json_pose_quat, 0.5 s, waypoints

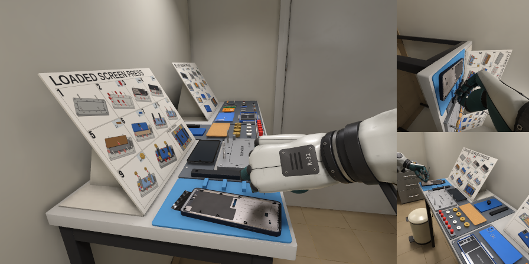R 475 -459 44, -46 -66 -59, 82 -58 0, 0, tips 15 41 124, 23 52 125, 6 53 125, -10 43 56, -22 42 51. Base. Camera 731 -255 240, -51 -80 -31, -83 55 -6
{"arm": {"position": [0.475, -0.459, 0.044], "rotation": [0.209, 0.793, 0.408, -0.400], "gripper": 0.000, "thumb": [0.015, 0.041, 0.124], "index": [0.023, 0.052, 0.125], "middle": [0.006, 0.053, 0.125], "ring": [-0.010, 0.043, 0.056], "little": [-0.022, 0.042, 0.051]}, "base": [0.000, 0.000, 0.000]}

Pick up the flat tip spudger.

{"arm": {"position": [0.460, -0.439, 0.036], "rotation": [0.147, 0.842, 0.290, -0.430], "thumb": [0.017, 0.056, 0.118], "index": [0.021, 0.043, 0.122], "middle": [0.005, 0.046, 0.121], "ring": [-0.011, 0.043, 0.056], "little": [-0.021, 0.042, 0.051]}}
